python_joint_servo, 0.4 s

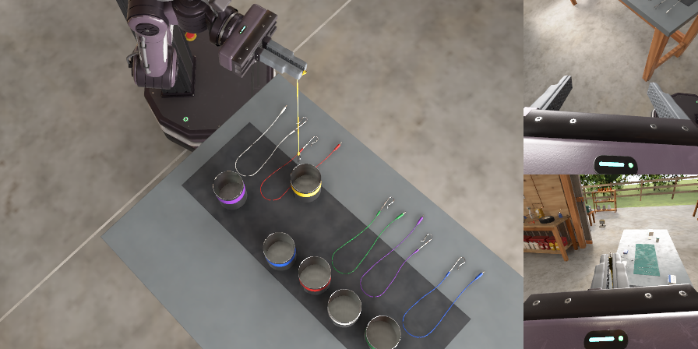R joints 156 91 -79 85 -81 -31 -93, 390 -690 1446, 84 -53 -13, -53 -85 0, 5. L joints 95 50 -67 113 -65 18 -106, 482 22 1148, 22 -70 -68, -97 -9 -23, 110. Torso joints 692. Camera 420 -1216 2330, -9 36 -93, 100 1 -10
right.servo_j([2.720, 1.587, -1.380, 1.476, -1.420, -0.540, -1.627])
right.gripper.move(0.005)
left.servo_j([1.664, 0.879, -1.165, 1.975, -1.133, 0.309, -1.843])
left.gripper.move(0.110)
torso.move(0.692)

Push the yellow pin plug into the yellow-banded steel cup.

right.gripper.move(0.000)
